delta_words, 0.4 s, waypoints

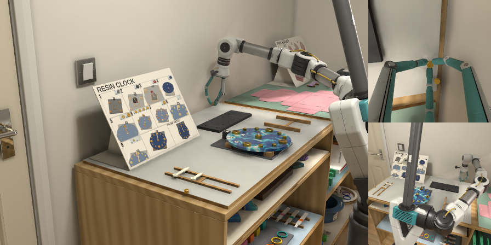R 146 546 2051, -19 97 13, -41 -20 89, 11, tips 0 -11 199, 11 6 199, -11 6 199. Base. Camera 1418, 0 30 95, 100 0 0

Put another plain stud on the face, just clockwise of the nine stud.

R right 37 up 64 near 64 tipaway 0 close 11t500508497i490496496m511494495 B500500500
